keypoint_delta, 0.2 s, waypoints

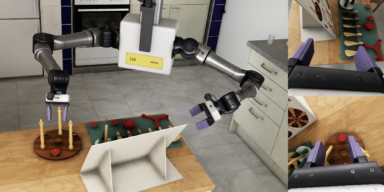R -301 887 1304, 4 87 -49, -100 0 -8, 54. L 317 888 1377, -83 55 -12, -17 -4 98, 94. Base. Camera 1101, 4 50 87, 100 -9 0

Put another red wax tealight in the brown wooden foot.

R522497544504500504505500497 L500500501 B500500500
